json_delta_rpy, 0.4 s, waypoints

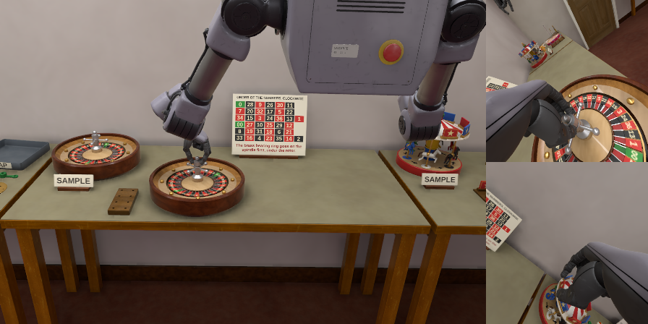R 533 -329 439, 15 -14 -98, 99 -3 16, 10, tips 15 29 124, 22 64 126, 5 44 74, -11 40 66, -27 38 59. L 449 365 131, 1 0 -100, -10 100 0, 16, tips 15 -31 124, 22 -63 125, 5 -61 125, -12 -42 56, -28 -40 51. Base. Camera -889 249 764, 90 -3 -43, -2 -100 3

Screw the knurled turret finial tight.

{"right": {"position": {"x": -0.5, "y": -0.2, "z": -0.1}, "rotation": {"roll": 0.1, "pitch": 0.1, "yaw": 0.0}}, "left": {"position": {"x": -1.1, "y": -0.4, "z": -0.2}, "rotation": {"roll": -0.2, "pitch": 0.4, "yaw": -45.1}, "grip": 0.02, "thumb": {"thumb_x": 2.8, "thumb_y": -26.4, "thumb_z": -10.5}, "index": {"index_x": -1.0, "index_y": 14.0, "index_z": -4.8}, "middle": {"middle_x": 0.0, "middle_y": 11.2, "middle_z": -5.7}, "ring": {"ring_x": 0.1, "ring_y": 0.0, "ring_z": -0.1}, "little": {"little_x": 0.2, "little_y": -0.1, "little_z": -0.1}}, "base": {"forward": 0.1, "left": 0.2, "turn_left": 0.0}}
